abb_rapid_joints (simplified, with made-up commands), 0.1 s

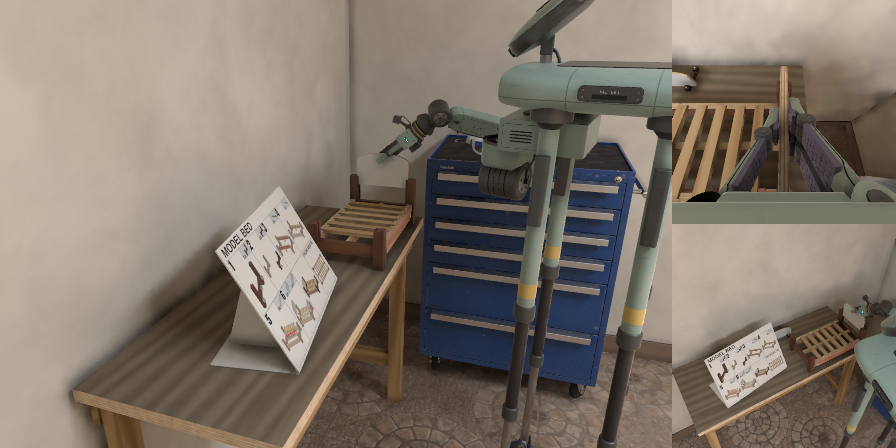R joints 98 91 -67 133 -95 61 27, 682 -142 225, 74 16 -65, 22 -98 0, 8. Torso joints 620. Base. Camera -152 1391 660, 52 -77 -36, -83 -55 -2
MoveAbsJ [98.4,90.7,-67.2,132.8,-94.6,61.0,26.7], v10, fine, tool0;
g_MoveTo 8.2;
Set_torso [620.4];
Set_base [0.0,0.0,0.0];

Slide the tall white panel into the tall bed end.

MoveAbsJ [99.3,88.3,-71.3,134.7,-99.1,59.5,27.2], v200, fine, tool0;
g_MoveTo 0.0;
Set_base [0.0,0.2,0.0];
